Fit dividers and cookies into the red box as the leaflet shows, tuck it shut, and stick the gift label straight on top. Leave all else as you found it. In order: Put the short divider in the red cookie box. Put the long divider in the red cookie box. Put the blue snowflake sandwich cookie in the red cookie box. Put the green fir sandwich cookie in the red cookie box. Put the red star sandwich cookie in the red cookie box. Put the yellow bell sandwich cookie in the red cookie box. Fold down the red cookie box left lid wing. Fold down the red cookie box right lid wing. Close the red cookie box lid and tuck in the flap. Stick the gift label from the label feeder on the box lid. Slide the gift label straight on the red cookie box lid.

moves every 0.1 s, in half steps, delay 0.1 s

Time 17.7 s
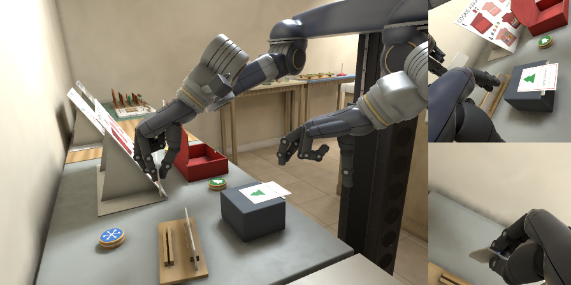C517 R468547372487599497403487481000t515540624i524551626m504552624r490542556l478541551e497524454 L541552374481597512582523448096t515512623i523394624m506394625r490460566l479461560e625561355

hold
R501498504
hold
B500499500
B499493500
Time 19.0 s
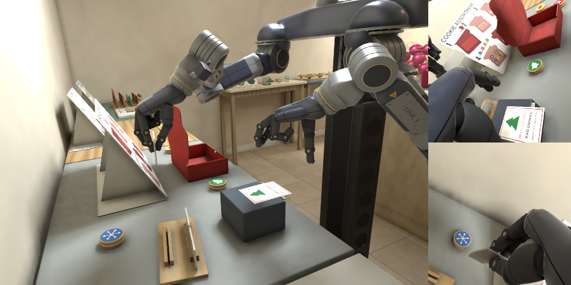C517 R460544408487599497403487481000t515540624i524551626m504552624r490542556l478542551e488522493 L533552410481597512582523447096t515512623i523394624m506394625r490460566l479461560e616561393

B491449499
B493457499
B494468499
B496480499
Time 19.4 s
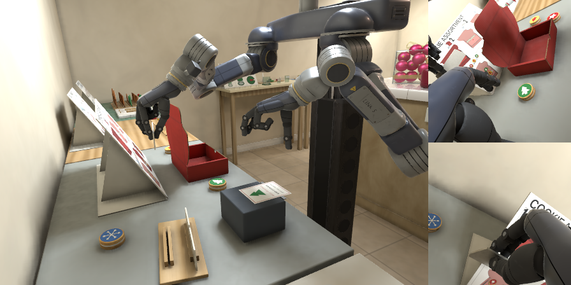C517 R455544428487599497403487481000t515540624i524551626m504552624r490542556l478542551e485522509 L528552429481597512582523447096t515512623i523394624m506394625r490460566l479461560e612561409

hold
hold
R503498496 L501502494t500499500i501502501m500501500 B500500500
R505492507500494500500 L494502489500496500500t500491501i500512501m500509500
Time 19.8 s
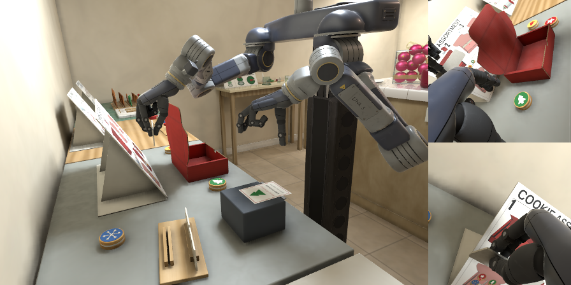C517 R454544433487599497403487482000t515540624i524551626m504552624r490542556l478542551e484522514 L527552434481597512582523447096t515512623i523394624m506394625r490460566l479461560e611561414

R510482527500488500500 L485504482500492498500t500488501i500514501m500512500
R516470542500478500500 L471510462502486498500t500486501i500512500m500512500
R522462545500470500500t504533483i494479490m500486492r500501500 L457518437504478497500t500489500i500510499m500512500
R527456549500466500500 L452522424504474497500t500490500i500511500m500512500
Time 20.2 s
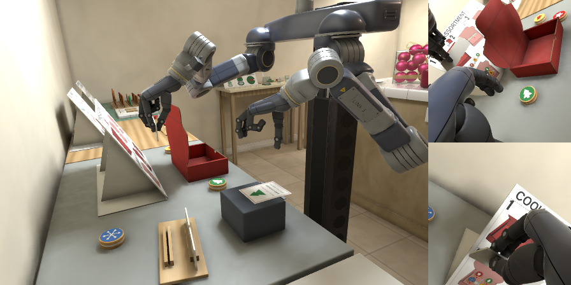C517 R456541437487599496405486472000t515540624i524551626m504552624r490542556l478542551e481523519 L523554428481598512585522452078t515500624i523409626m506405625r490460566l479461560e610561413

R529454553500464500500 L449524418504474497500t500487500i500512500m500512500e481488476
R530452557500464500500t504533482i494480490m496487493 L447522418504472497500t500487500i500512500m500512500e480484472
R528452557500462498500 L447522420503472496500t500489500i500505500m500510500
R528454557500462498500e485498552 L447522418503472496500t500498500i500504500m500505500
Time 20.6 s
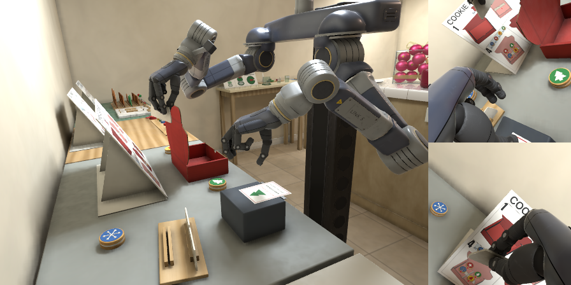C517 R463530449488599492418486445000t515540624i524550626m509553625r490543556l478542551e475525534 L510560408482598512594521473046t515484624i523424625m506422625r490460566l479461560e604558406

R530460559500462500500e487498554 L447522418502472498500t500498500m500503500
R530470563502464500500i494481490m496486491 L447522418502472498500i500502500
R533480564502464498500 L447522418504472497500t501490498i500505499m500506498r500499498l500499498
R535490566500462498500 L447522418504472497500t500498500i500502500m500502500r500499500l500499500
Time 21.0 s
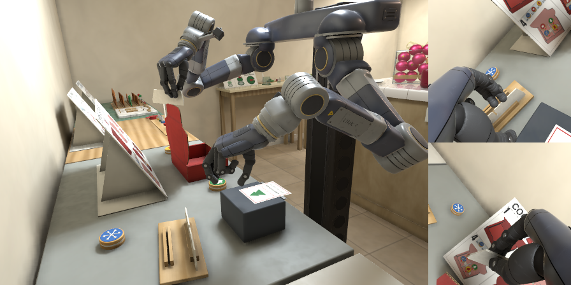C517 R468523460490599490434486427000t515540624i524550626m508553625r490543556l478542551e473525543 L500565392483598512598518491040t515481624i523426625m506426625r490460566l479461560e599555402

R535498570500462498500 L447522418502472498500i500499500m500499500
R535500570500462498500 L449520422502472498500r500500501l500501501e458474475
R535498570500462500500 L454518429502476498500
R535498570502462500500e510520557 L465512448502482498500t500501500
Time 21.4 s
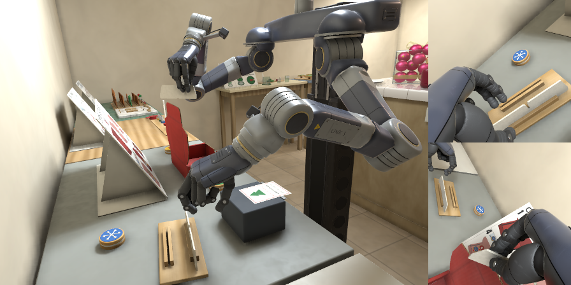C517 R476522474494599487457486411000t514540624i523550626m506553625r490543556l478542551e474532555 L488570374484598512598515512036t515479624i523427625m506427625r490459566l479461560e589551397

R535502568502462498500e511508567 L477506467500488500500
R532508562502462498500e516516558 L490502485
R529518555500462498500e521524554 L500500498
R521536540500462498500t506533482m499485491e527532551
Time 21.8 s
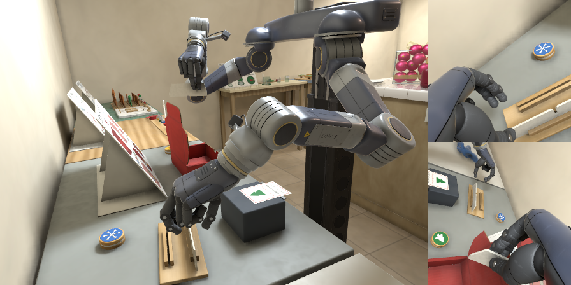C517 R484523489497599487484486402000t514540624i523550626m506553625r490543556l478542551e477536568 L482572365484598511597514521038t515479624i523427625m506426625r490460566l478461560e584547395

R511554525500464498500e535546534 L502498502500498500500
R506566515500464498500
R506572511500462500500
R505572509502464500500 L500498502
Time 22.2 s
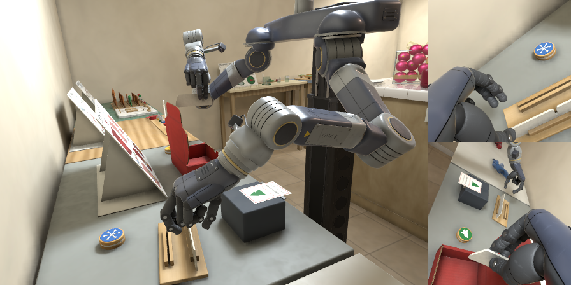C517 R487534495502599486512486402000t514540624i523550626m504553625r490543556l478542551e485545576 L482572365484598511597514522038t515480624i523427625m506426625r490460566l478461560e584548395

R505564509500468500500
R503548508500476500500
R503530506500484502500
R503514504500492502500
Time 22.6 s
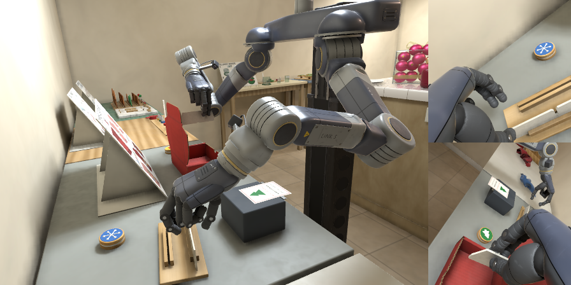C517 R488548496505599487536486408000t514540624i523550626m504553625r490543556l478542551e493555576 L482572365483598511597514522038t515480624i523427625m506426625r490460566l478461560e584548395

hold
hold
hold
L501506504t500495500i500504500m500504500
L501516506
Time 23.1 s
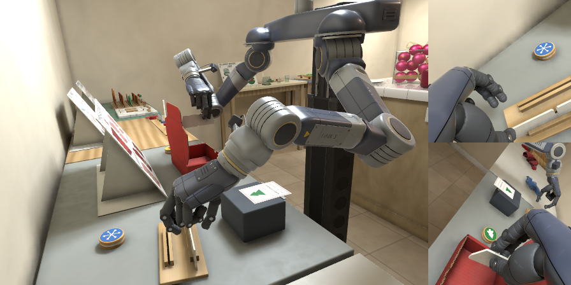C517 R488549496505599487538486409000t514540624i523550626m504553625r490543556l478542551e493556576 L482572365483598511597514522038t515479624i523427625m506426625r490460566l478461560e584548395

L501530506t500495500i500504500m500504500
L501542506498502500500t500496500i500504500m500504500
L501546504t500496500i500504500m500504500
L502544502500500500500t500496500i500504500m500504500
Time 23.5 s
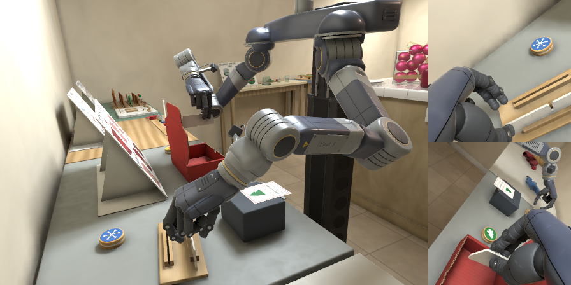C517 R488549496505599487538486409000t514540624i523550626m504553625r490543556l478542551e493556576 L482579366484598511597514521027t515474624i523431625m506431625r490460566l478461560e584551397

L502532502t500496500i500504500m500504500
L500518502t500496500i500504500m500504500
L500508502t500496500i500504500m500504500
Lt500496500i500505500m500504500
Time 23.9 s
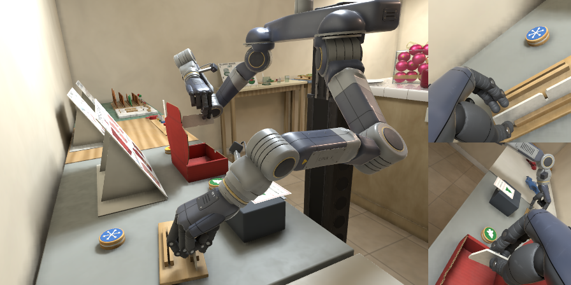C517 R488549496505599487538486409000t514540624i523550626m504553625r490543556l478542551e493556576 L482587366484598511597514521016t515469624i523437625m506437625r490460566l478461560e584554400

L502498502t499496500i500505500m500504500
Lt499496500i500505500m500504500
Lt500496500i500505500m501505500
Lt500495500i500505500m501504500
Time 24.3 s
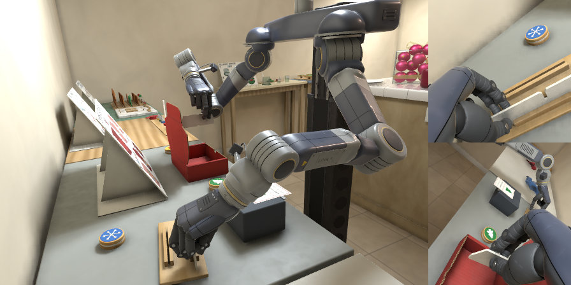C517 R488549496505599487538486409000t514540624i523550626m504553625r490543556l478542551e493556576 L482587366484598511597514521006t515464624i523443625m506442625r490460566l478461560e584554400

Lt500495500i500505500m500505500
Lt500495500i500505500m500505500
Lt501493498i499504499m499503499
Lt502479491i497510495m499508495r500500497l501499498
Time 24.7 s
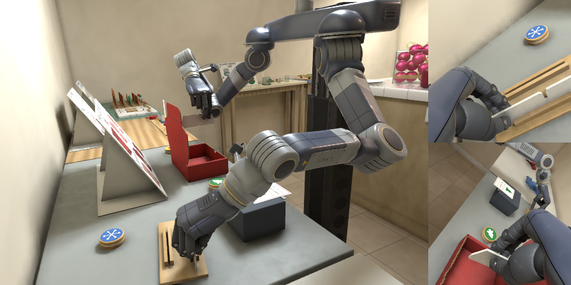C517 R488549496505599487538486409000t514540624i523550626m504553625r490543556l478542551e493556576 L482587366484598511597514521000t515461625i524446626m506446626r490460566l478461560e584554400

Lt504467483i496515492m499513491
Lt505465480i496517491m499515490r500500497l501500497
L502496502t505466481i496519491m497516491r500500497l501500497
L502488502r500500497
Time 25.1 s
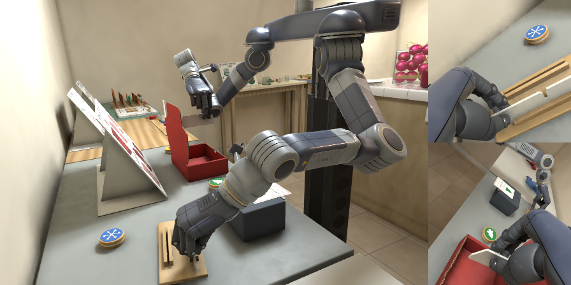C517 R488549496505599487538486409000t514540624i523550626m504553625r490543556l478542551e493556576 L482587366484598511597514521000t516459624i524447625m509447624r490460563l479461557e584554400

L500478502t505467482i496519491m498517491r500500497l500500498e501488490
Rt507533483i494480490 L500464502r500500497l500500498e500482486
L503452506e500480486
L505448520r500499497l500499498
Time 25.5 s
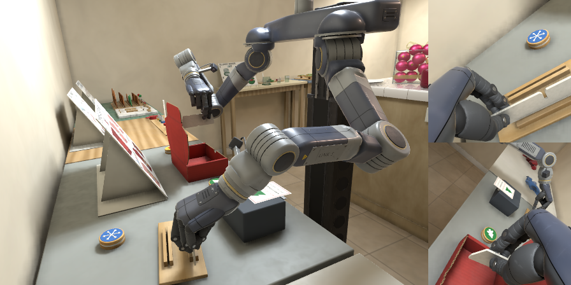C517 R488549496505599487538486409000t514540624i524550626m504553625r490543556l478542551e493556576 L482582366484598511597514521000t515459624i524447625m506446625r490460560l479461554e584552398

L509454537500498500500
L512464563500496500500
L517474584500496500500r500499499l500499499
L519480596500496500500
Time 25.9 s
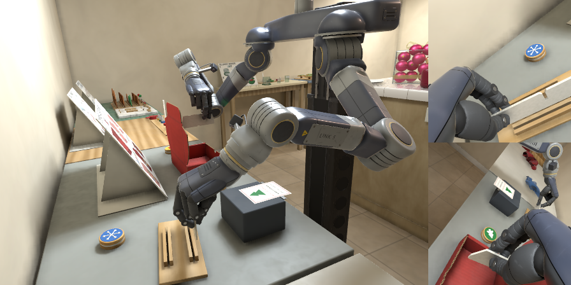C517 R488549496505599487538486409000t514540624i524550626m504553625r490543556l478542551e493556576 L484573374483598510596514523000t515459624i524447625m506447625r490459557l479460552e587552398

L520482602500496500500e519522520
L520482604500496498500r499499499l500499499
L522484602502496498500
L520484602502496500500
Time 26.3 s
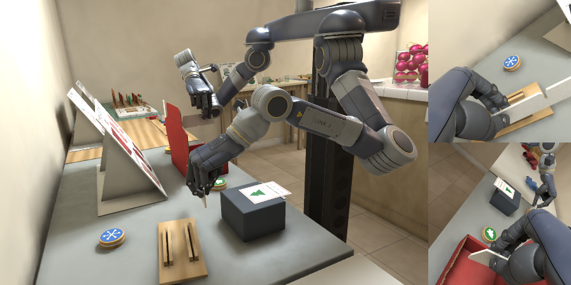C517 R488549496505599487538486409000t514540624i524550626m504553625r490543556l478542551e493556576 L488569396483598509596514526000t515459624i524447625m506447625r490458557l478459551e591557403

L516486605500496500500
L512490605500496500500e482516515
L510496604502496500500e473512512
L506498604502496498500e463512513
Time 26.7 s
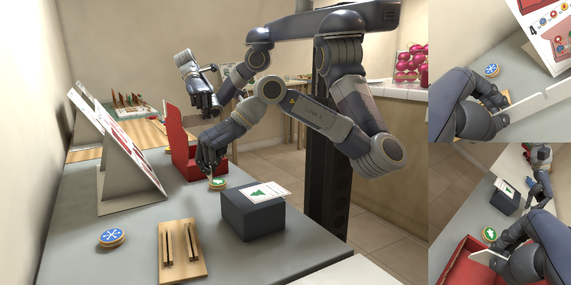C517 R488549496505599487538486409000t514540624i524550626m504553625r490543556l478542551e493556576 L491566418482598509594514529000t515459624i524447625m506447625r490458556l478458551e590562408

Ri493479489m500484491 L504498606500496498500e451510514
L504500606500496500500e443510514
L504500606500494500500e433508515
Rm497485491 L504498604e422502520
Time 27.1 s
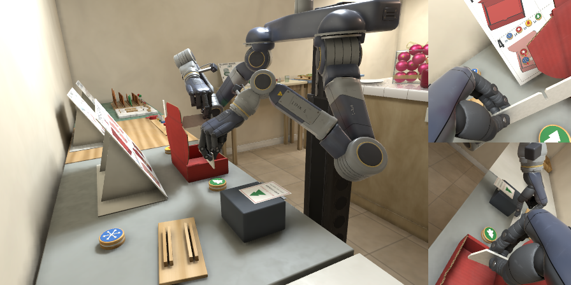C517 R488549496505599487538486409000t515540624i524550626m507553625r490543556l478542551e493556576 L492566441482598509593514533000t515459624i524447625m506447625r490458556l478458551e580565411

L504500604500496500500e417500527
L501502603500496500500e412498534
L497504597500496500500e414494540
L482516581502496500500e433494539
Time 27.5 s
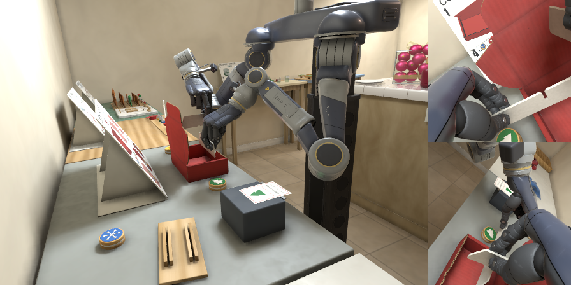C517 R488549496505599487538486409000t515540624i524550626m509553625r490543556l478542551e493556576 L492566464482598508592514536000t515459624i524447625m506447625r490458556l478458551e562565417

L469524559502496500500e454496532
L470526534
Rt507533482i494480489 L476520515500498500500
L489510506
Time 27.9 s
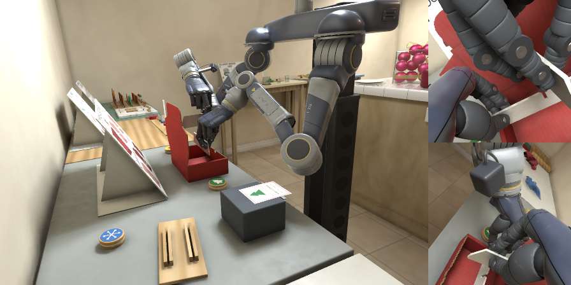C517 R488549497505599487538486409000t515540624i524550626m509553625r490543556l478542551e493556576 L487571478482598507591513539000t515459624i524447625m506447625r490458556l478458551e551564424

L498502500
L502500500
Li494520490m499517490r500499500
hold
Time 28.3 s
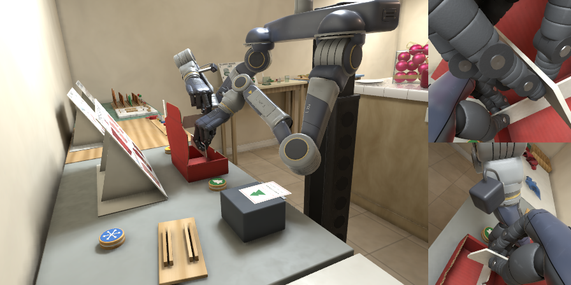C517 R488549497505599487538486409000t516540624i524550625m509553625r490543556l478542551e493556576 L485572478482598507591513540000t515459624i524447625m506447625r490458556l478458551e550564425

hold
L502498498
L504498497
hold
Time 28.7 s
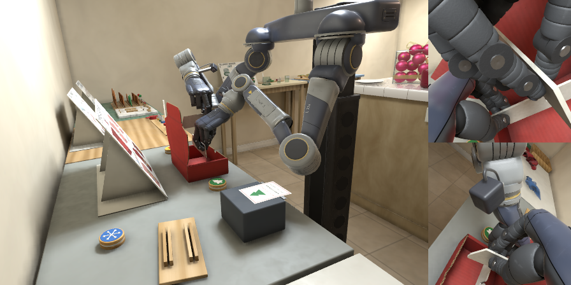C517 R488549497505599487538486409000t516540624i524550625m509553625r490543556l478542551e493556576 L485572478482598507591513540000t515459624i524448625m506446625r490457556l478458551e550564425

Rt507533482i494480490m496484490
hold
hold
L500502498500498500500
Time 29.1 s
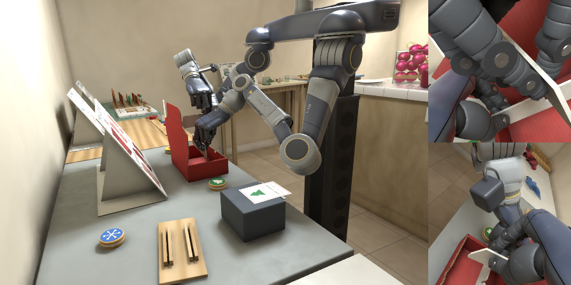C517 R488549497505599487538486409000t516540624i524551626m507553625r490543556l478542551e493556576 L485572478482598507591513540000t515459624i524448625m506446625r490457556l478458551e551564425

L498504498500496500500
R502500500 L497508496500494500500
R502502500 L497514496500492500500
R500508500 L498524498500492500500
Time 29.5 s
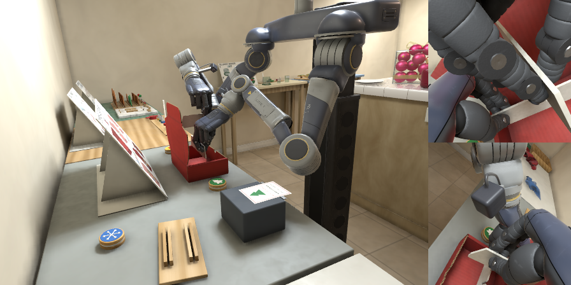C517 R488549497505599487538486409000t516540624i524551626m506553624r490543556l478542551e493556576 L484573477482598507590513542000t515459624i524448625m506446625r490457556l478458551e551565425

R500516500500502500500 L498532498
R500526498502504500500 L500538498500498500500
R497534496502506500500 L502538500e524508497
R497538496502506500500 L504534501e520506497
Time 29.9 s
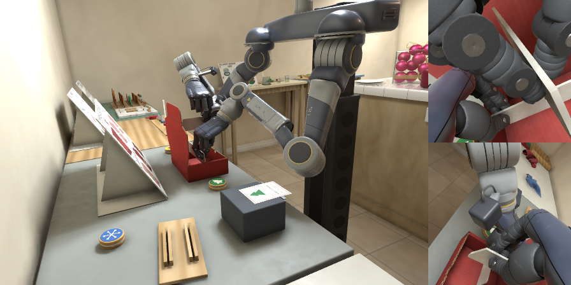C517 R487554496505599488536487408000t516540624i524551626m506553624r490543556l478542551e497559576 L484581477483598506588513546000t515459624i524448625m506446625r490457556l478458551e556568426

R498540498502504500500 L502530500e518508498
R498540498502504500500 L502524500
R497538496500506500500 L502514500
R497538496500506500500e525516505 L502508500
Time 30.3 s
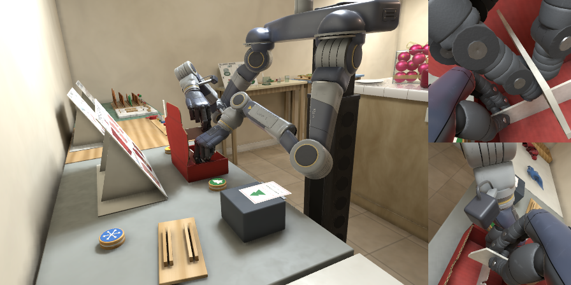C517 R486562496505599489533488406000t516540624i524551626m506553624r490543556l478542551e501563576 L484587477483598506588513546000t515459624i524448625m506446625r490457556l478458551e558569426

R496538499502506500500 L502506500
R498536498502506500500 L502502500
R498532498
R498522498500502502500
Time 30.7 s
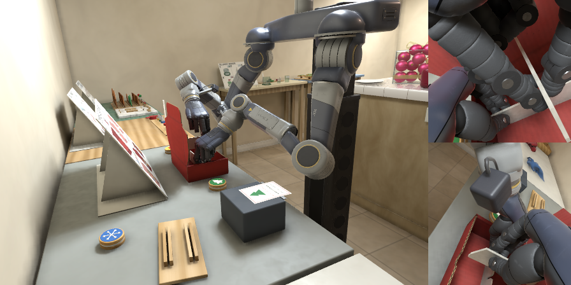C517 R485572495505599489528488405000t516540624i524551626m506553624r490543556l478542551e507567577 L484588477482598506588513546000t515459624i524448625m506446625r490457556l478458551e559569426

R500514498 Lt506467482i494520490
R502506500500502500500t507533483m499485491
hold
hold
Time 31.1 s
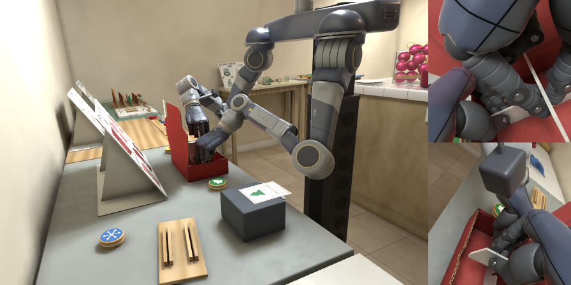C517 R484574495505599489527489404000t516540624i524551626m506553625r490543556l478542551e509568576 L484588477482598506588513546000t515459624i524448625m506447625r490457556l478458551e559569426

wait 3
R502500498
R501500496
hold
R502498500
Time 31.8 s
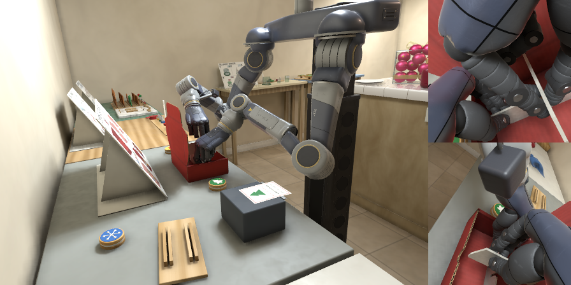C517 R484575495505599489527488404000t515540624i524551626m506553625r490543556l478542551e509568576 L484588477482598506588513546000t515459624i523448625m506447625r490457556l478458551e559569426

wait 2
R502500500
R500504500502498500500
R500508500502496500500
R500512500
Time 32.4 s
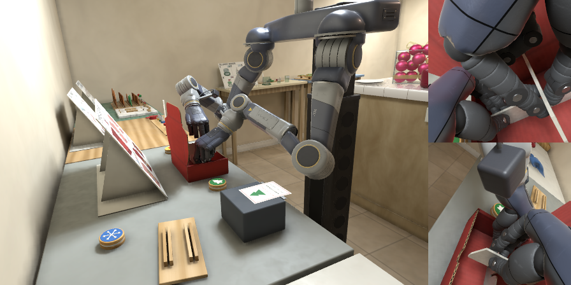C517 R484575495505599490528489405000t515540624i524551626m506553625r490543556l478542551e508568576 L484588477482598506588513546000t515459624i523448625m506447625r490457556l478458551e559569426

R502516500500498500500
R502520500500498500500
R500526500
R500528500
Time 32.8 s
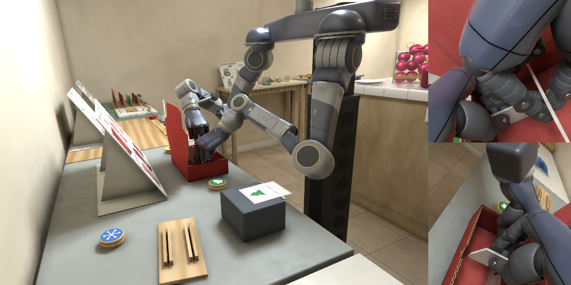C517 R484579495506599490530489405000t515540624i524551626m506553625r490543556l478542551e511569576 L484588477482598506588513546000t515459624i523448625m506447625r490457556l478458551e559569426

R502530500
R502530500
R504526499
R502522500
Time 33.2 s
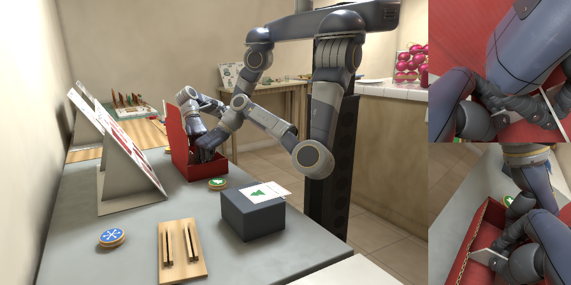C517 R484586495506599490530489405000t515540624i524551626m506553624r490543556l478542551e515572575 L484588477482598506588513546000t515459624i523448625m506447625r490457556l478458551e559569426

R502514500
R502506500
hold
hold
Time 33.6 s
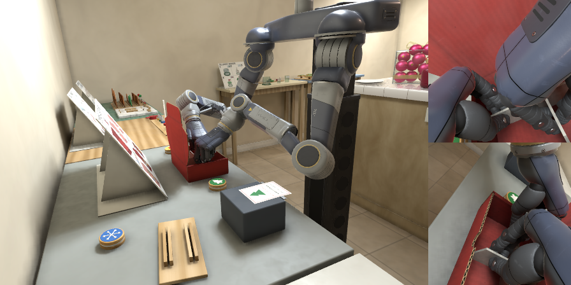C517 R484588495505599490529489405000t515540624i524551626m506553624r490543556l478542551e516572575 L484588477482598506588513546000t515459624i523448625m506447625r490457556l478458551e559569426

Rt503518493i497489495m500492496 Lt503482493i498510496m499509495
Rt500501500i500499500m500499500 Lt500501500i500501500m500501500
Rt500499500i500502500m500501500 Lt500501500i500499500m500499500
Rt500498500i499503500m500503500 Lt500502500i500497500m500497500
Rt500497500i500506501m500504500 Lt500502500i500495500m500496500
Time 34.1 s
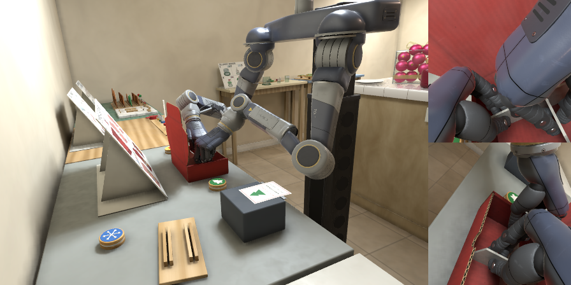C517 R484588495505599490530489405001t515537625i524551626m506554625r490543556l478542551e516572575 L484588477482598506588513546001t515462624i524446626m506445625r490457556l478458551e559569426

Rt500493499i501512499m500508500r500499502l500499501 Lt500507500i501489501m500492500r500501502l500501501
Rt500488499i500518498m500510500r500498504l501497503 Lt500511500i500489500m500490500r500500504l501502505
Rt500492500i499514499r500499503l500499504 Lr500501505l500501503
Ri499506500r500499506l501499503 Lr500501503l501501505
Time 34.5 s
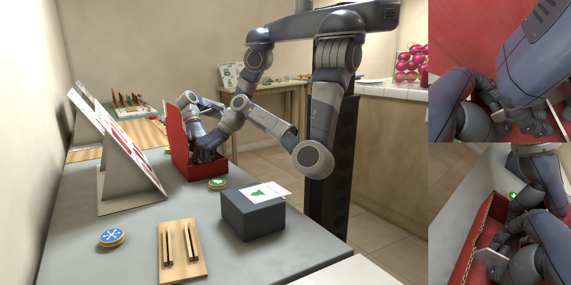C517 R484589495506599490530489405020t515529624i524564625m506563625r490541559l478540553e516572575 L484589477483598506588513546018t514469624i524436626m506436625r490457559l478460554e559569426

Rm500502501 Lr500503504l501501504
Rt500501500r500499505l500500503 Ll501501504
Rr500500502l500500503 Lr500501503
Rr500500502 Lr500500502l500500502
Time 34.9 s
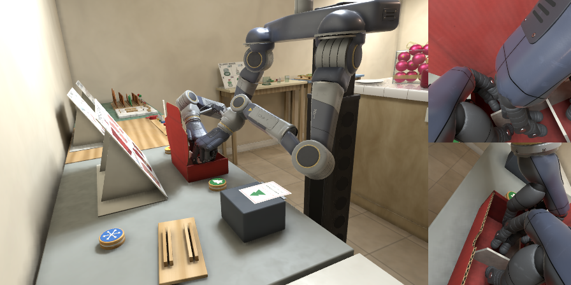C517 R484589495506599490530489405024t515527624i523567626m506566626r490540564l478539556e517572575 L484588477482598506588513546024t515473624i524434626m506434625r490460564l479461558e559569426

Rl501500502 Lr500500502l500500501
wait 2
R502492502 L502494500
R502480502 L502484500
R501464506e475486509 L506470499
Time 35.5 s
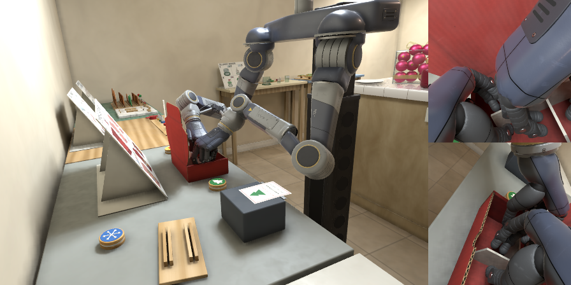C517 R484588495506599490530489405024t515527624i523566626m506566626r490541566l479539559e516572575 L484588477482598506588513546024t515473624i524434626m506434625r490460566l479461560e559569426

R500446512e468480514 L514454498
R498436529500504500500 L526442495
R494436549498508500500 L539438491
R491444570496514501500 L541448489
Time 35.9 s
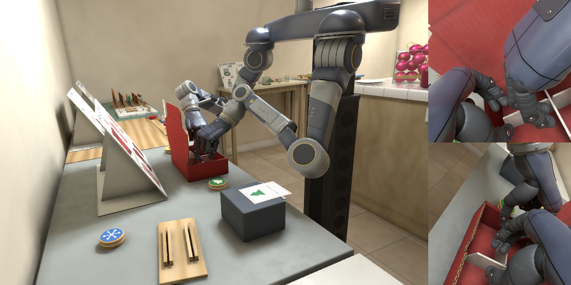C517 R484577498505599490529489405024t515527624i523566626m506566626r490541566l479539559e511569578 L486579476482598506588513546024t515473624i524434626m506433625r490460566l479461560e556568425

R487456586496520501500 L535464491e495492493
R484466595496522501500e537502535 L522482495
R483468597496522501500e535490554 L510494499
R485468597496524501500e534476570
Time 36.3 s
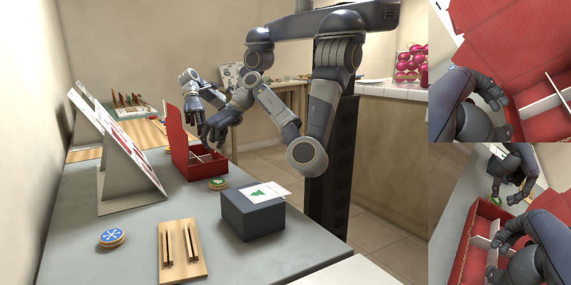C517 R480566518502599485513485402024t515527624i523566626m506566626r490541566l479539559e519568587 L494571474482598506588513546024t515473624i524434626m506433625r490460566l479461560e555566424

R485468597496524501500e536470572
R485468597494522501500e536472560
R484468595494522499500e534478542
R486468593496522499500e528484529
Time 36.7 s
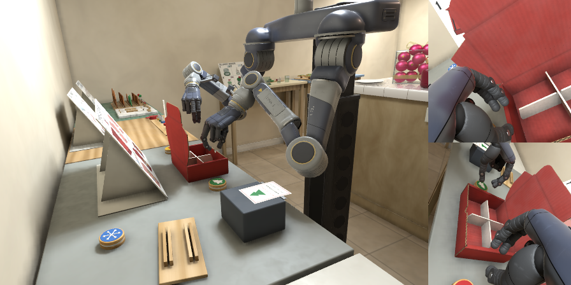C517 R476560537499598482498482402024t515527624i523566626m506566626r490541566l479539559e526564598 L494570475482598506588513546024t515473624i524434626m506433625r490460566l479461560e555566424

R486470589496522501500e521486523
R487476572498518500500e515488520
R492482549500512500500e508490515
R497490527500506500500e505494507 L502498498
